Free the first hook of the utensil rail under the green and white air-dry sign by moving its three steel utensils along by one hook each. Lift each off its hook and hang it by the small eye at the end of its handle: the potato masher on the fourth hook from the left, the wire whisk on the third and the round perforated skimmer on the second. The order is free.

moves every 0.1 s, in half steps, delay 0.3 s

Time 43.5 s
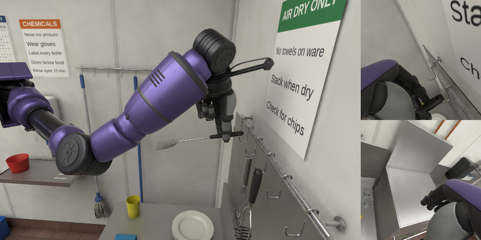C519 R364508304500600500566500425168t526481716i537682718m507683719r478684713l451681680e251468257 L544573421518598499494500400017t525440717i541397719m511397719r482425598l461427589e430573382

L494506500
L496510504
L498512510
L500512508
L500512502500500500500
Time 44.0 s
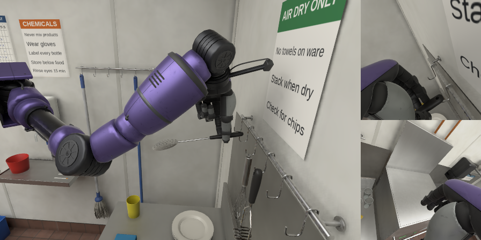C519 R364508304500600500566500425168t526481716i537682718m507683719r478684713l451681680e251468257 L543574421518598499494500400017t525440717i541397719m511397719r482425598l461427589e429574382

L498512500500500494500
L494516500500500488500
L492518502499500480500
L494520504499500474500
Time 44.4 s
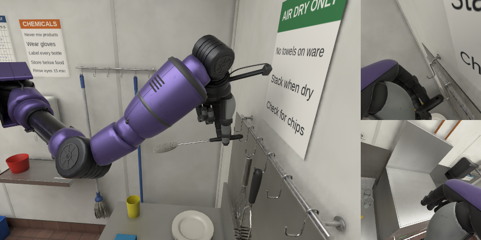C519 R364508304500600500566500425168t526481716i537682718m507683719r478684713l451681680e251468257 L544577421519598498494500400017t525440717i541397719m511397719r482425598l461427589e428578382

L494520504499498470500
L494522504499498468500
L496522502499498466500
L498522502499496466500
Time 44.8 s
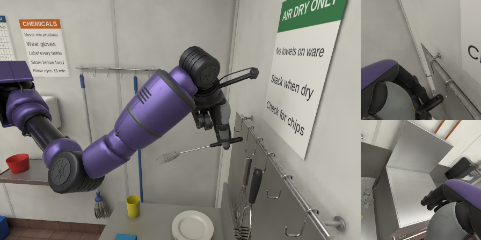C519 R364508304500600500566500425168t526481716i537682718m507683719r478684713l451681680e251468257 L544581421536593497493499400017t525440717i541397719m511397719r482425598l461427589e420592378

L500522502499496466500e457588521
L502522502499498466500e465598545
L502524506499498466500e470600563
L506522506497498466500e472594573
